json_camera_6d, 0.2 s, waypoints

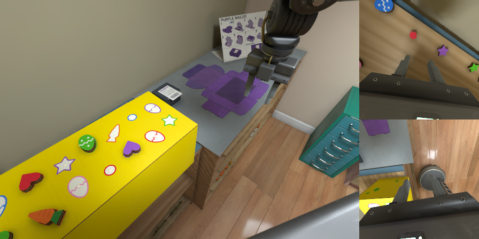R 226 -70 510, 0 68 73, 81 43 -40, 50. L -630 201 537, -15 63 76, 41 -66 62, 46. Base. Head -18 47. Camera 674, 0 -68 -73
{"right": {"position": [0.226, -0.070, 0.510], "rotation": [0.586, -0.592, 0.554, 0.810, 0.426, -0.402], "gripper": 0.050}, "left": {"position": [-0.630, 0.201, 0.537], "rotation": [-0.899, -0.409, 0.158, 0.412, -0.663, 0.625], "gripper": 0.046}, "base": [0.000, 0.000, 0.000], "head": [-0.316, 0.817]}

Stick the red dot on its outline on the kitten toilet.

{"right": {"position": [0.227, -0.070, 0.511], "rotation": [0.586, -0.591, 0.554, 0.810, 0.426, -0.403], "gripper": 0.050}, "left": {"position": [-0.684, 0.236, 0.567], "rotation": [-0.946, -0.318, 0.061, 0.278, -0.700, 0.658], "gripper": 0.046}, "base": [0.000, 0.000, 0.000], "head": [-0.316, 0.817]}
